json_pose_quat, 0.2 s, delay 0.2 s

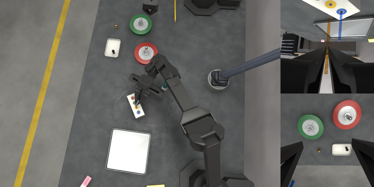R 342 -199 271, 7 -3 -100, 3 100 -3, 66. L 369 154 113, 39 77 -50, -90 44 -2, 3. Camera 332 295 884, 3 -23 -97, -100 -8 -2
{"right": {"position": [0.342, -0.199, 0.271], "rotation": [0.034, 0.014, 0.999, -0.016], "gripper": 0.066}, "left": {"position": [0.369, 0.154, 0.113], "rotation": [0.428, -0.464, 0.733, 0.255], "gripper": 0.003}}

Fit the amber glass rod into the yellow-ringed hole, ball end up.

{"right": {"rotation": [0.034, 0.014, 0.999, -0.015]}, "left": {"position": [0.369, 0.154, 0.104], "rotation": [0.428, -0.463, 0.733, 0.255], "gripper": 0.000}}
